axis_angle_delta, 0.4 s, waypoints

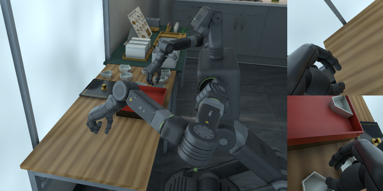R 369 -290 68, -7 -7 -99, 72 69 -10, 21, tips 15 29 125, 24 65 126, 7 65 126, -10 40 66, -21 39 59. L 465 373 166, 0 0 -100, -100 0 0, 23, tips 16 -28 125, 24 -66 125, 6 -66 125, -10 -41 66, -21 -39 59. Base. Camera 146 1173 797, 17 -86 -49, -98 -21 2

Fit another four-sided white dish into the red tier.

right position: -0.6 -1.0 -1.5; rotation: -0.48 0.51 -0.72 1.9; gripper: 2.2; thumb: 0.0 0.0 0.0; middle: 0.0 0.0 0.0; ring: 0.0 0.0 0.0; little: 0.0 0.0 0.0
left position: 0.0 0.0 0.0; gripper: 2.3; thumb: 0.0 0.0 0.0; index: 0.0 0.0 0.0; middle: 0.0 0.1 0.0; ring: 0.0 0.0 0.0; little: -0.1 0.0 -0.1
base: 0.0 0.0 0.0
